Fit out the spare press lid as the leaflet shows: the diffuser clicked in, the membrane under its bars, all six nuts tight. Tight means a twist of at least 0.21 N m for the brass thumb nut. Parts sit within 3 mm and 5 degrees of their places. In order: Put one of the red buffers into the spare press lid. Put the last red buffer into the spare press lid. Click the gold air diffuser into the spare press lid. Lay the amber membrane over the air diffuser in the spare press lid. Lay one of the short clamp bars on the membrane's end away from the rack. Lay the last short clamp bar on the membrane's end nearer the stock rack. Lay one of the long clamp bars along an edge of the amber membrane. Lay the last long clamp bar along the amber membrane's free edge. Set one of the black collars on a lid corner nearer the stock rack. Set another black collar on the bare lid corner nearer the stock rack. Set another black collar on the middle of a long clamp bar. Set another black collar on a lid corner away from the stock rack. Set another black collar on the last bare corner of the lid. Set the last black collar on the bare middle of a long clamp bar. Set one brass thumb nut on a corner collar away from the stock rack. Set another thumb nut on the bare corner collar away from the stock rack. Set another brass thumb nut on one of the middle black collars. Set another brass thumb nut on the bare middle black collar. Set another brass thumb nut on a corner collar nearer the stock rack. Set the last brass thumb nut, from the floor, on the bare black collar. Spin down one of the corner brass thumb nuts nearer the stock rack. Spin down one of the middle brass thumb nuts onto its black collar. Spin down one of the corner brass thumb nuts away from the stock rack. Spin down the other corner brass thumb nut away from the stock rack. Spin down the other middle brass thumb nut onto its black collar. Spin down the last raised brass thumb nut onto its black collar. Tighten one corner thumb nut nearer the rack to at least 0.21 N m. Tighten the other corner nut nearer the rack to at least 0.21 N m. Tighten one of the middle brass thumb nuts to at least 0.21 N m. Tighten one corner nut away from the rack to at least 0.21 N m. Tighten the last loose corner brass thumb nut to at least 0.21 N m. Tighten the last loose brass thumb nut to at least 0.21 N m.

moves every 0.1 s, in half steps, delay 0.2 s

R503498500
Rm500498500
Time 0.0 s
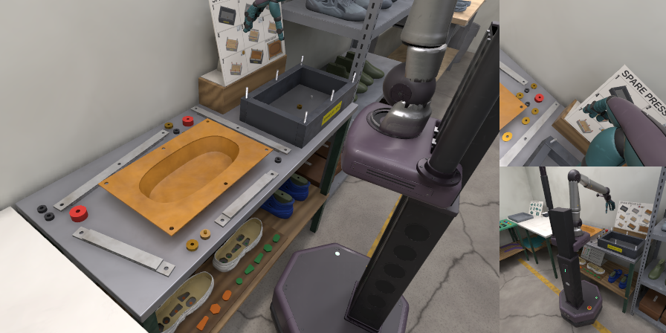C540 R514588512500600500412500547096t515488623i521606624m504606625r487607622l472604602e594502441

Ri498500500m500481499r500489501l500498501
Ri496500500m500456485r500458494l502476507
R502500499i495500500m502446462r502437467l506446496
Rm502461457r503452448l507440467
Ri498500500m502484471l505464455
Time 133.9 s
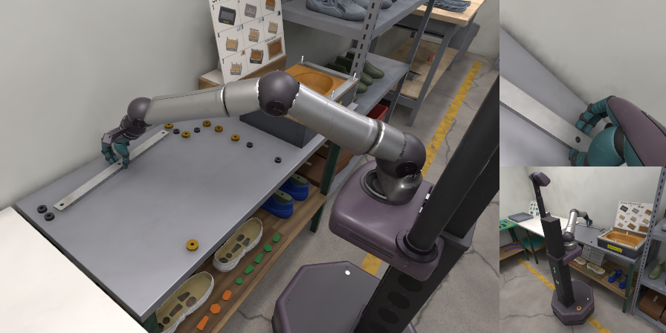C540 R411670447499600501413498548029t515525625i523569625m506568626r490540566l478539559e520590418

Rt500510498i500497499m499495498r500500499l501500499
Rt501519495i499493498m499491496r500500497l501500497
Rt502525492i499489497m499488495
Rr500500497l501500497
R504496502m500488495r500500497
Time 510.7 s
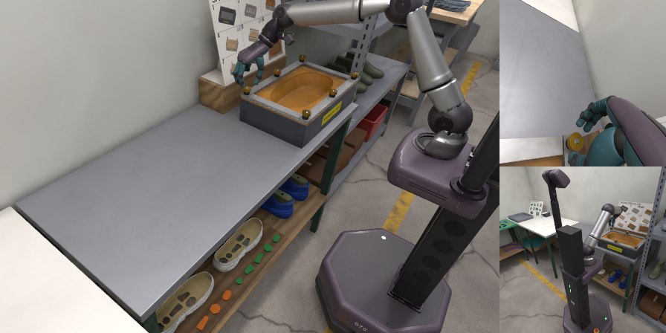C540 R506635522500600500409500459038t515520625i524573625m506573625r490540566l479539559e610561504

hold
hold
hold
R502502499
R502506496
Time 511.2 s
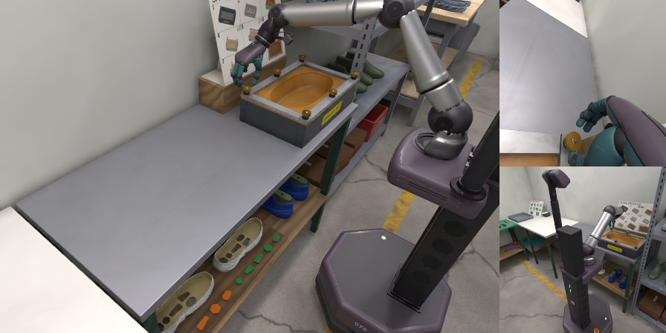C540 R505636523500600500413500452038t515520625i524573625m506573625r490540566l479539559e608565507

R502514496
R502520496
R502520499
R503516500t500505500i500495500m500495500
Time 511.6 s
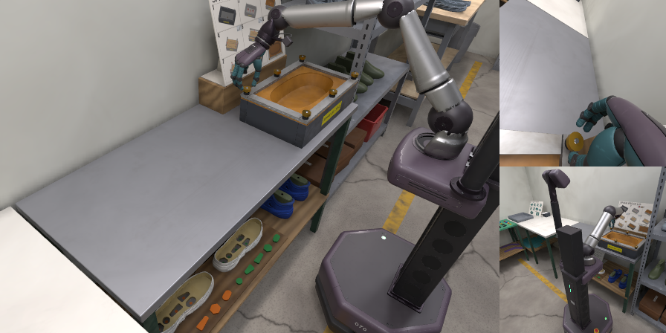C540 R505638522500600500412500452038t515520625i524573625m506573625r490540566l479539559e607566507

R503508500500502500500
R503502500500504500500t500505500i500495500m500494500
R503500500500506500500t500505500i500495500m500494500
R503498500501508502500t500502500i500495500m500494500
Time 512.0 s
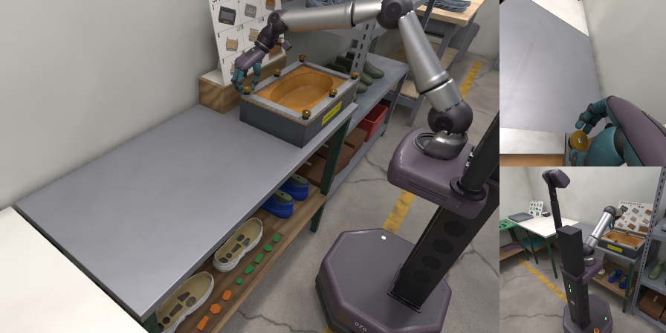C540 R505640522500600500412500452029t515525625i524568625m506568625r490540566l479539559e607566508

R502498499501508502500t500499500i500495500m500499500
R502498499500508500500t501508498i499497499m500496498
R503498500500506500500t503525492i498491497m499489495r500500497l500500498
R503498500500510500500t505537485i498485494m499483492l501500497
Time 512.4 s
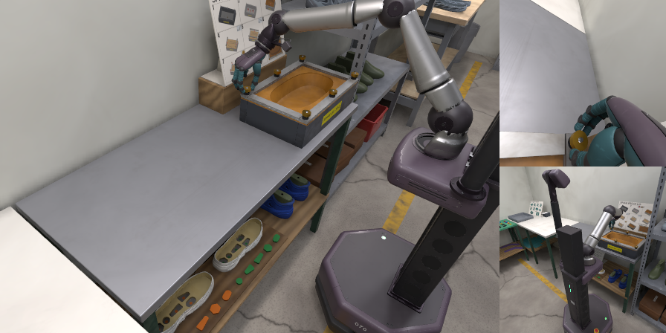C540 R505640522500600500410500456025t515525625i524564626m507565626r490540566l479539559e608565507

R503498497500526500500i498484494r500500497
R503498497500544500500i498483494m499484493r500500497l501501498
R503496497500556500500t506537484i497482493m499483492r500500497l501501498
R502498499500562500500t507539482i496481493m499481491r500500497l500500498
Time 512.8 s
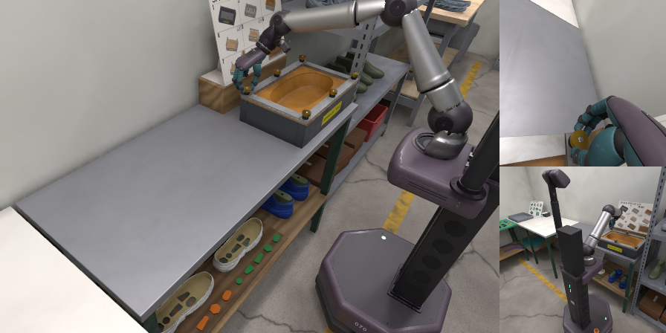C540 R505641522500600500406500466020t513528624i524563625m506563625r490540563l479539556e608564505

R500498497500564500500t508539482r500500497l500500498
R500498497501564502500t509539482l500500498e487474417
R502498499501564502500r500501497l500501498
R502498499501560502500
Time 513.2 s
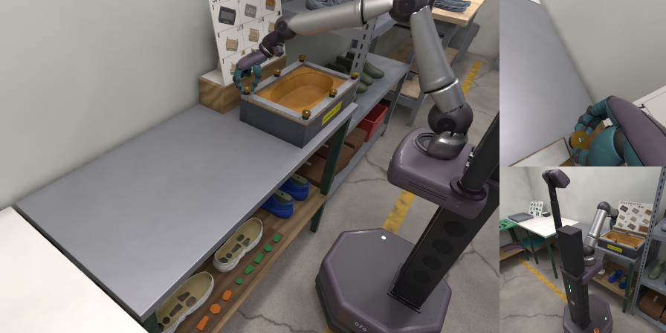C540 R505641522501600500400501502019t511529624i523563625m505563625r490540559l479540554e609558496

R502498499500550500500
R502498499500536500500t510539482r499501499l500501499
R502498499500526500500
R502498499500522500500
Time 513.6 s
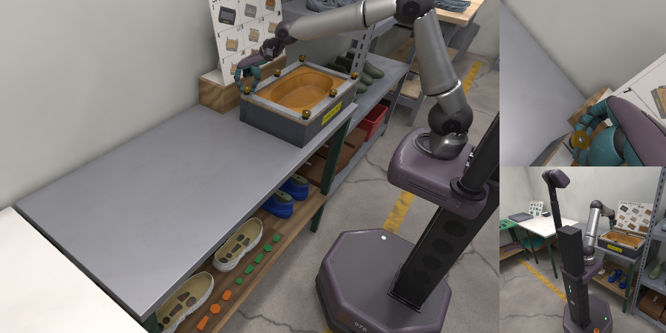C540 R505641522500600500406500535019t511529624i523563625m505563625r491541557l479541552e606555482

R502498499500522500500t512539481r500501499
R502498499500522500500
R502498499500522500500
R503498500500498500500
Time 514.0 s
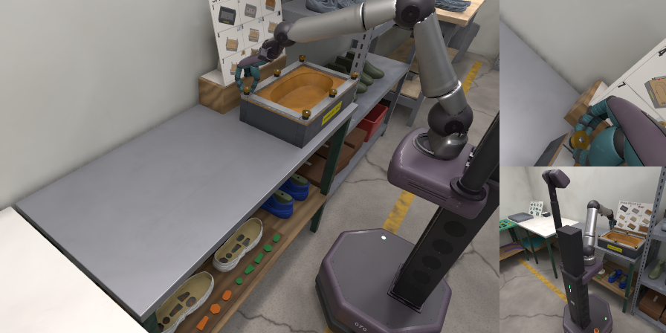C540 R505641522500600499412500548019t511529624i523563625m505563625r490542556l478542551e604555476

hold
hold
hold
hold
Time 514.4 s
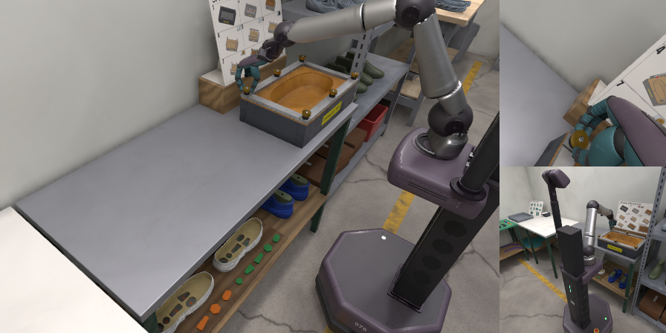C540 R505641522500600499412500548019t512529624i523563625m505563625r490543556l478542551e604555475

R502498499500520500500t512539482i498480492
R502500499500542500500
R500500497500556500500
R500498497500560500500
